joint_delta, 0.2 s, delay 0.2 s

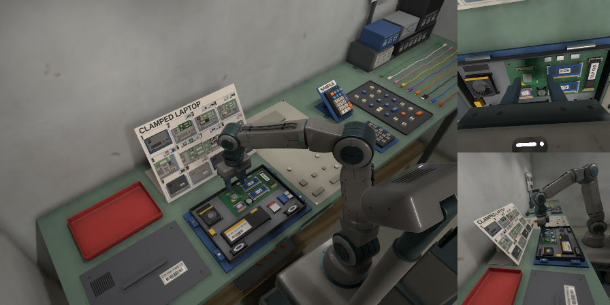R joints 6 13 39 100 -7 73 33, 442 204 75, -8 0 -100, 3 -100 0, 47. Torso joints 296. Base. Camera -131 597 986, 58 -37 -73, -56 -83 -2

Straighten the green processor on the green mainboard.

R478510501511499482548500 B500500500
